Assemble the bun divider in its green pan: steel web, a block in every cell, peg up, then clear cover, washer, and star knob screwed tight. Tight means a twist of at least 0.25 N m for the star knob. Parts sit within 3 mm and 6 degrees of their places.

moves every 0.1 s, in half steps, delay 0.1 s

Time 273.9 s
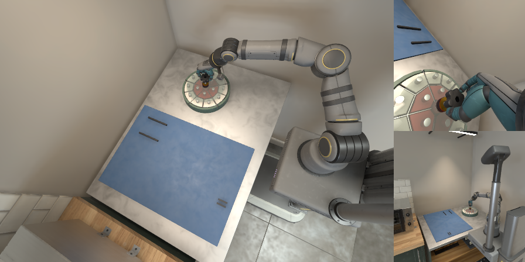C568 R497681385501600501407501538021t513516604i513561605m505538554e594624350

R500500500
hold
hold
hold
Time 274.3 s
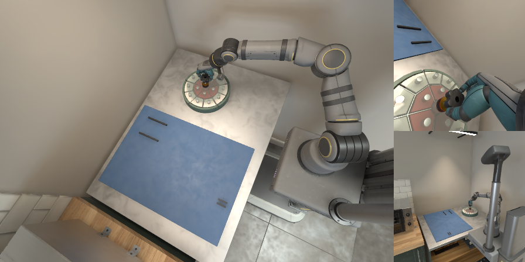C568 R497681385501600501408501538020t513516605i513561605m505537555e594624350

hold
R499500497
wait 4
R499500497502500501500
R499504497504500501500
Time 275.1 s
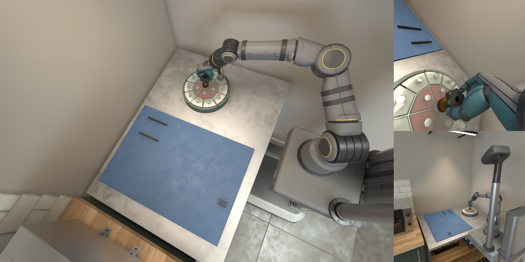C568 R496681385501600501407501538020t513516605i513561605m505537555e594624350

R497506497
R497506501
R497506501
R497504503
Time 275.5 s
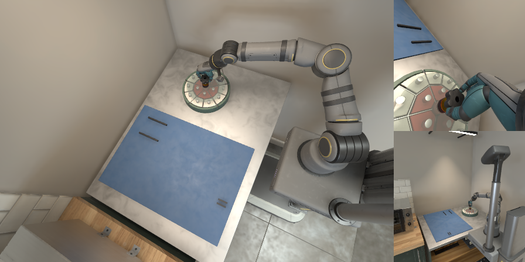C568 R496682385500600502407499538020t513516605i513561605m505537555e594624349

R499504504
R499504504
R499504504
hold
